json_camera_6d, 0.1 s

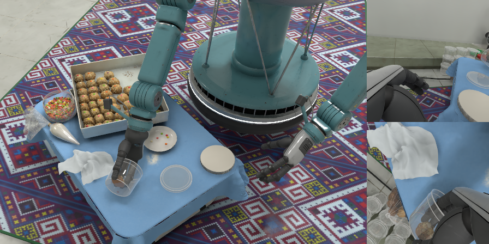R -166 143 945, -33 81 -48, 6 52 85, 31, tips 15 24 124, 21 69 125, 4 70 125. L 222 107 1034, -74 32 59, 24 -69 68, 92, tips 15 7 124, 21 -100 125, 4 -100 125. Camera 851, 2 -70 -72
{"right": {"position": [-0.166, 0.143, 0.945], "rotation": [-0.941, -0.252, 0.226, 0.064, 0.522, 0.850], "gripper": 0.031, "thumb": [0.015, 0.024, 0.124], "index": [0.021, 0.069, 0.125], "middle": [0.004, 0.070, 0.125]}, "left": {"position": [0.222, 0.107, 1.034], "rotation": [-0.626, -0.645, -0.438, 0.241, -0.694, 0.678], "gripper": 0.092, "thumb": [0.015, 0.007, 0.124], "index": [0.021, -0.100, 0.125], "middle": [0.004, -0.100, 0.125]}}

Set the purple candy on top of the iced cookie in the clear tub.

{"right": {"position": [-0.166, 0.141, 0.946], "rotation": [-0.941, -0.253, 0.224, 0.050, 0.551, 0.833], "gripper": 0.016, "thumb": [0.016, 0.030, 0.123], "index": [0.021, 0.066, 0.124], "middle": [0.004, 0.067, 0.125]}, "left": {"position": [0.222, 0.107, 1.034], "rotation": [-0.626, -0.645, -0.438, 0.241, -0.694, 0.678], "gripper": 0.092, "thumb": [0.015, 0.007, 0.124], "index": [0.021, -0.100, 0.125], "middle": [0.004, -0.100, 0.125]}}
